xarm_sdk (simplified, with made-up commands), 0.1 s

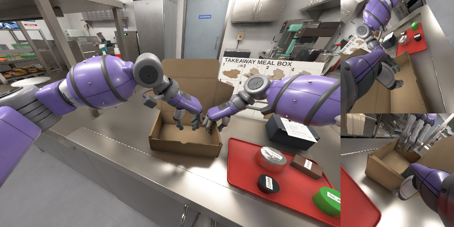R 567 -85 929, 0 0 -100, -12 99 0, 4, tips 16 39 122, 20 58 125, 4 58 124, -13 58 122. L 488 25 1006, 10 -1 -100, -28 96 -4, 28, tips 15 -26 124, 21 -68 125, 4 -70 125, -12 -70 121. Base. Head 13 36. Camera 189 19 1271, 79 18 -58, 22 -98 0
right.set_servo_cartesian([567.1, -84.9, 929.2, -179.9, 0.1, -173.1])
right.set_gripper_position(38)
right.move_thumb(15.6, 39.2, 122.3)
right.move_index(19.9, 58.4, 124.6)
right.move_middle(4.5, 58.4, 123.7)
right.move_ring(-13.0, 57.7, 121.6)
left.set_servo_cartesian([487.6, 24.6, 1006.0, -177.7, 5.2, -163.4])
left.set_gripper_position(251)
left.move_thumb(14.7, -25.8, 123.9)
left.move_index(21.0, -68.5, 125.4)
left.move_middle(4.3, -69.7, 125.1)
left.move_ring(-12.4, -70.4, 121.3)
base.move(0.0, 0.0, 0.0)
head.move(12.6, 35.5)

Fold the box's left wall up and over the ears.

right.set_servo_cartesian([567.1, -84.9, 929.2, -180.0, 0.1, -173.2])
right.set_gripper_position(0)
right.move_thumb(16.9, 52.7, 116.8)
right.move_index(20.0, 46.3, 119.5)
right.move_middle(4.6, 53.9, 121.7)
right.move_ring(-12.4, 55.3, 121.0)
left.set_servo_cartesian([481.5, -32.1, 1008.1, -173.5, 6.7, -158.9])
left.set_gripper_position(264)
left.move_thumb(14.6, -24.2, 124.1)
left.move_index(21.1, -69.0, 125.5)
left.move_middle(4.4, -69.6, 125.1)
left.move_ring(-12.5, -70.6, 120.8)
